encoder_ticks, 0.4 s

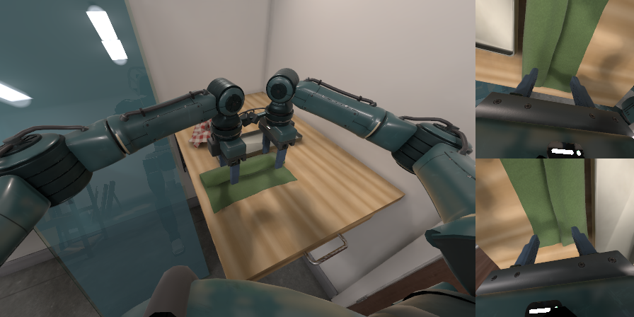R joints 73 46 -65 98 79 -104 -48, 480 -235 887, 0 -1 -100, 99 11 0, 64. L joints 85 -5 -83 70 83 -96 -6, 460 -97 886, 0 0 -100, -98 -18 0, 64. Torso joints 316. Base. Head -16 42. Camera 110 -23 1251, 72 -20 -67, -27 -96 0
2873,2569,1304,3161,2949,869,1497,64,3016,1995,1109,2841,2989,959,1977,64,316,0,0,2048,1867,2525

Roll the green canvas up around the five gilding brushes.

2869,2604,1294,3193,2960,883,1681,55,2999,2022,1116,2903,2977,951,2196,56,316,0,0,2048,1867,2525
